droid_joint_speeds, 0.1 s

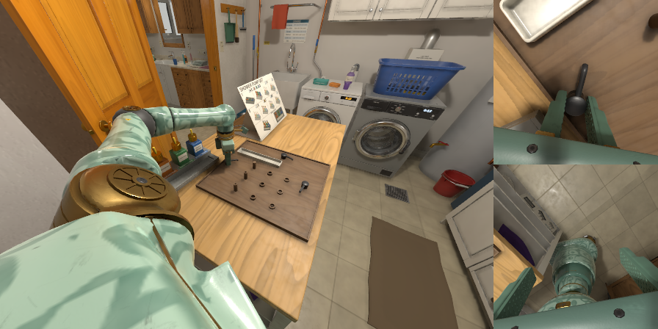R joints 129 32 -99 106 152 -110 108, 432 -115 260, 0 0 -100, 0 -100 0, 110. L joints 58 86 -60 83 116 -94 5, 399 600 28, -1 1 -100, -35 -94 -1, 25. Torso joints 297. Base. Head 55 39. Camera 132 70 483, 45 63 -63, 82 -57 0

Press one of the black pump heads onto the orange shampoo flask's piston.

[0.00, 0.01, 0.00, 0.01, 0.00, 0.00, 0.00, 0.00, 0.18, 0.13, 0.16, 0.12, 0.22, -0.45, 0.19, 0.86, 0.000, 0.000, 0.000, 0.00, 0.00, 0.00]
